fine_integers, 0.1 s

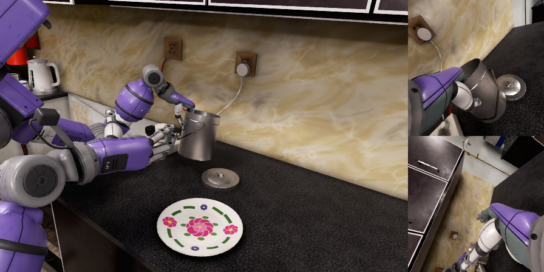R 468 -44 391, 8 99 13, 97 -5 -25, 96, tips 15 -12 123, 21 106 124, 4 106 125, -13 107 122. L 559 454 186, 8 -9 -99, -91 -40 -4, 0, tips 15 -41 124, 21 -52 126, 5 -54 125, -13 -58 120. Camera 549 -580 599, 7 91 -40, 100 -6 5
46826,-4353,39124,-12593,-8967,-11377,9600,1492,-1201,12307,2112,10562,12425,393,10631,12533,-1256,10666,12163,55883,45351,18638,25971,-17001,1823,0,1499,-4051,12363,2146,-5161,12552,487,-5373,12516,-1260,-5820,12047

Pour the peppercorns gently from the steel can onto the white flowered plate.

46790,-4390,39132,-12591,-8971,-11377,9600,1492,-1200,12307,2112,10562,12425,393,10631,12533,-1256,10666,12164,56351,41639,20761,25484,-15133,1632,0,2051,-7054,10858,1878,-3347,11630,495,-4453,12041,-1241,-5742,11981
